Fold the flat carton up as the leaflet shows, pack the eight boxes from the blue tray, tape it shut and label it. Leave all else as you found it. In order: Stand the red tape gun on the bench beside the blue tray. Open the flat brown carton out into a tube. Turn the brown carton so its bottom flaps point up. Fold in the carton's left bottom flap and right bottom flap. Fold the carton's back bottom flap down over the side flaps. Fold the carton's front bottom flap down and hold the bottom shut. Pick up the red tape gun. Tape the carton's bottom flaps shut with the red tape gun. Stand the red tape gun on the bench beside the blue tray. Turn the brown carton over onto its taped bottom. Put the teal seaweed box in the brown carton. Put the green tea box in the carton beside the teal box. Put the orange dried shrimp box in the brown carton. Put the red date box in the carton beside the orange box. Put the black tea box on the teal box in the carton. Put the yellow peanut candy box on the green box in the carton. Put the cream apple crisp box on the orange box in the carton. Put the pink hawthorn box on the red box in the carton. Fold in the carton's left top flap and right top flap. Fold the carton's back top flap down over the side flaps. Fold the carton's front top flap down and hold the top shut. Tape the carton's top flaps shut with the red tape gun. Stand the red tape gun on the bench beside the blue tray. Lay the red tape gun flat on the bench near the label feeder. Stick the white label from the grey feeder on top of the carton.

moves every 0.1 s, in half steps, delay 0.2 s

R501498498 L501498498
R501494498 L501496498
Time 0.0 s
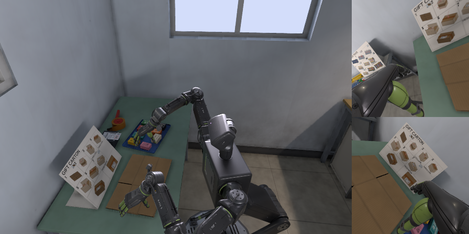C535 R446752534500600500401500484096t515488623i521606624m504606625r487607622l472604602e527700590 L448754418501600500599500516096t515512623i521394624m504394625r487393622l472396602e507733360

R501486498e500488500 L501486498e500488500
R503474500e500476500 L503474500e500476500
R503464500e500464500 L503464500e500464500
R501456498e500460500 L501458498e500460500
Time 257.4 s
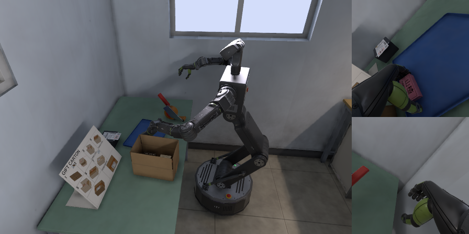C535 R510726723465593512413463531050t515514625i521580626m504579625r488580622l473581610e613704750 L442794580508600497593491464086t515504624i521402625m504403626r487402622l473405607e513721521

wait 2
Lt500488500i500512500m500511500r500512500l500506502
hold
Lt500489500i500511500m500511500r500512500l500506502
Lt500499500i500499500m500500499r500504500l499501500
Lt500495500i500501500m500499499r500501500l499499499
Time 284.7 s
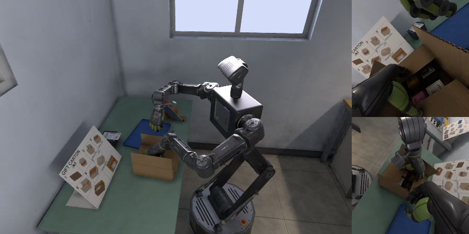C535 R470745561510595530469532410017t515531624i521563626m504562626r488563622l473565609e494710638 L463774521500600500597500476096t515509623i521394624m504394625r488393622l472395602e530721452

R497520466510500498500
R494510461510500498500
R494512461508500496500
R494516461507500498500m500505501 Lt499498501
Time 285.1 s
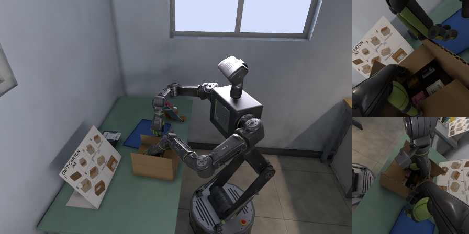C535 R470750555511593535470537412015t515531624i521563626m504558624r488563622l473565609e489713630 L463774521500600500597500476096t515509623i521394624m504394625r488393622l472395602e530720452

R494520464504500498500m500507502
R494524466498500499500m500509502
R495530469493500502500m500509502 Lt499499500
R498532475486500504500m500509502 Lm500499500
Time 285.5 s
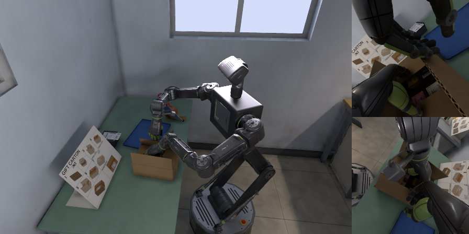C535 R468753547512593536470538412015t515531624i521563626m504559624r488563622l473565609e486715623 L463774521500600500597500476096t515509623i521394624m504393625r488393622l472395602e530721452

R499532483476500506500
R501530490468500510500
R501528493465500510500m499506502 Lm499498500
R500528494465500510500
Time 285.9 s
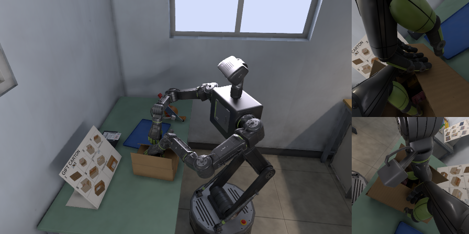C535 R467760542506598520469521407017t515531624i521563626m504562625r488563622l473565609e490720627 L463774521500600500597500476096t515509623i521394624m504394625r488393622l472395602e530721452

R500530494468500510500
R499532492474500509500m499505502 L503500497
R499534492485500505500 L503482497
R499530492 L505450494t500499500
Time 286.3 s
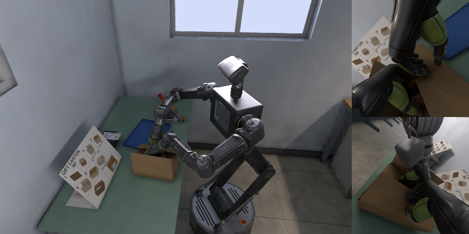C535 R466766540499600497468496405016t515531624i521560625m504564625r488563622l473565609e498724636 L463774521500600500597500476096t515508623i521394624m504393625r488393622l472395602e530721452

R500524494503500500500i500503500m500503502 L509422492t501500500
R501518496507500498500i499504501m500503502 L512406492502506501500t500503500m500501500
R500516497507500498500 L513406490500514500500t500504500e498444477
R501516498504500498500i500501500m500502501 L513416488498526499500t500504500
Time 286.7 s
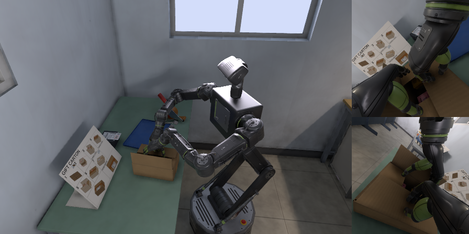C535 R466770539498600496468496405018t515531624i521562625m504564626r488563622l473565609e498726635 L464760520499600500597501475096t515508623i521394624m504392625r488393622l472395602e530714448

R503518500504500498500i500499500 L514432486500534497500
Rt500502500m501500500 L514460483498536496500
R502520501i500499500m501499500 L513482482498536496500
L512494479497536495500
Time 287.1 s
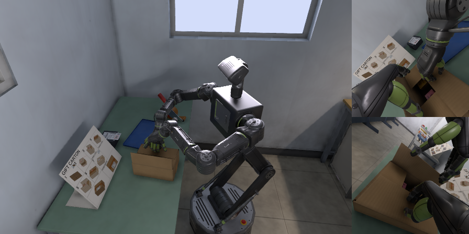C535 R466770539499600499468499405019t515530624i521563626m504565626r488563622l473565609e497726634 L467746517501600499588499453096t515512623i521394624m504393625r488393622l472395602e531705443

R504522501t499503500m500498500 L512498479497536495500
L515500479497536495500
L515504479495536493500
Rt499504500m500498500 L515504479494538495500
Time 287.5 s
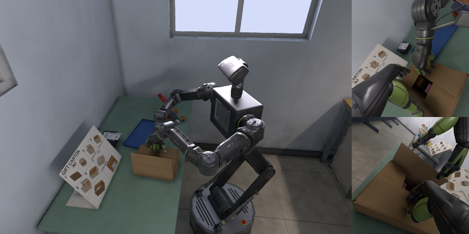C535 R466770539499600499468499405018t515530624i521562626m504564626r488563622l473565609e497726634 L470745512504600495572494431096t515512623i521394624m504393625r488393622l472395602e533705440

R502520501 L511502483495530496500
L508500491498514499500
Rm500500499
Rt499505499
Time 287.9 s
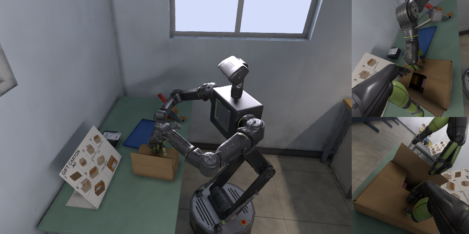C535 R466770539500600499468499405017t515530625i521562626m504562626r488563622l473565609e497726633 L472746509505600492556490418096t515512623i521394624m504393625r488393622l472395602e534705440

R502520501500500500500
hold
R502520501
hold
Rt499505499
L497500497
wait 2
